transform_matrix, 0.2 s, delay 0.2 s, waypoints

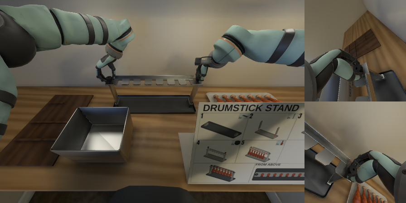R 563 -223 1070, 0 0 -100, 99 -13 0, 23, tips 13 21 105, 20 58 105, 5 56 105. L 566 202 1070, 0 1 -100, 37 -93 0, 23, tips 13 -21 105, 20 -56 106, 5 -56 106. Base. Head 0 38. Camera 160 -1 1343, 68 0 -73, 0 -100 0
right matrix: 0.134 0.991 0.004 0.563 0.991 -0.134 0.000 -0.223 0.000 0.004 -1.000 1.070; gripper: 0.023; thumb: 0.013 0.021 0.105; index: 0.020 0.058 0.105; middle: 0.005 0.056 0.105
left matrix: 0.931 0.366 0.001 0.566 0.366 -0.931 0.005 0.202 0.003 -0.005 -1.000 1.070; gripper: 0.023; thumb: 0.013 -0.021 0.105; index: 0.020 -0.056 0.106; middle: 0.005 -0.056 0.106
base: 0.000 0.000 0.000
head: -0.001 0.663

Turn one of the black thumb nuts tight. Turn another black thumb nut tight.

right matrix: 0.674 0.739 0.003 0.563 0.739 -0.674 0.004 -0.223 0.005 0.000 -1.000 1.070; gripper: 0.004; thumb: 0.015 0.039 0.099; index: 0.019 0.049 0.103; middle: 0.005 0.048 0.102
left matrix: 0.973 -0.230 0.001 0.566 -0.230 -0.973 0.003 0.203 0.001 -0.003 -1.000 1.070; gripper: 0.005; thumb: 0.014 -0.040 0.099; index: 0.019 -0.048 0.103; middle: 0.005 -0.048 0.102
